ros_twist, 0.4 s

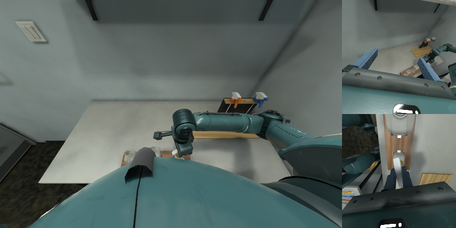R 297 -91 175, 0 0 -100, 100 9 0, 16. L 342 400 619, 65 -63 -42, -70 -71 -2, 110. Base. Head -11 50. Camera 104 -14 657, 64 -13 -76, -19 -98 0

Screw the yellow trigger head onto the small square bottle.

right_twist: {linear: {x: -0.002, y: -0.002, z: -0.001}, angular: {x: 0.01, y: 0.02, z: -2.09}}
right_gripper: {position: 0.000}
left_twist: {linear: {x: 0.000, y: 0.000, z: 0.000}, angular: {x: 0.00, y: 0.00, z: 0.00}}
left_gripper: {position: 0.110}
cmd_vel: {linear: {x: 0.000, y: 0.000}, angular: {z: 0.000}}
head: {pan: 0.00, tilt: 0.00}
